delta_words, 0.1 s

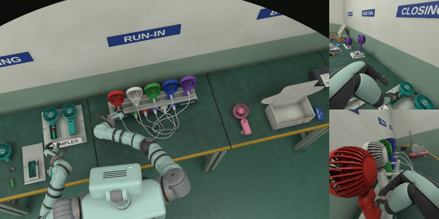R -230 1725 772, -11 51 85, 99 -1 14, 1, tips 12 30 104, 13 49 106, 5 38 53. L -531 1617 519, 7 58 81, 100 -1 -7, 11, tips 13 -23 104, 13 -56 106, 5 -36 62. Base. Camera 1894, 2 91 41, 100 -2 0

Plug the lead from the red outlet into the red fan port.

R left 2 down 1 away 6 tipaway 4 cw 2 tipleft 3 close 1t505523490i505475487m500500501 L away 1 tipaway 0 open 1t500500500i500500499m500500500 B500500500
